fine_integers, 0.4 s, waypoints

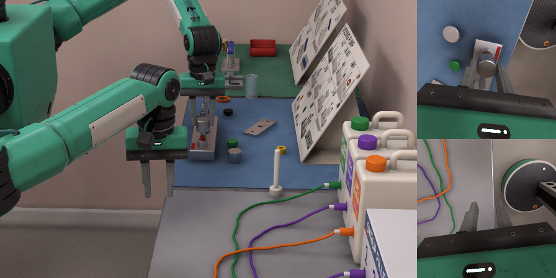R 448 -317 157, 0 1 -100, -100 -9 0, 31. L 508 169 103, 0 0 -100, -100 -2 0, 34. Base. Camera 590 -1461 760, -4 92 -40, 100 4 0
44847,-31663,15666,-23100,21145,108,3070,50805,16895,10270,22436,-21938,22,3392,0,0,0

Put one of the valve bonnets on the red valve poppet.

44893,-31735,15623,-23098,21147,119,3070,50753,16992,9782,22438,-21950,-28,2151,3,4,3
